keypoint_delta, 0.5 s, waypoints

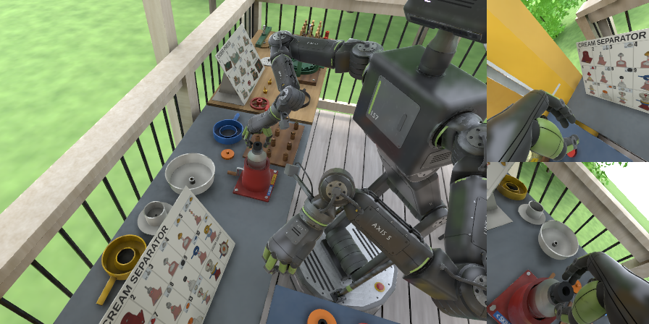R 46 746 808, 1 100 0, -99 1 13, 39, tips 15 20 124, 23 74 125, 6 73 125, -10 40 62, -22 40 56. L 76 641 310, -4 100 -3, 79 5 61, 17, tips 15 -31 124, 24 -63 125, 6 -63 125, -10 -40 66, -21 -39 60. Base. Camera 964, -1 72 69, 100 1 0

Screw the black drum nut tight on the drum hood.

R501499502479500547520500454t500500500i500499500m500500500r500500504l501499503 L500499501501501501501501501t500500501i500501500m500500500r500500500l500500500 B500500500
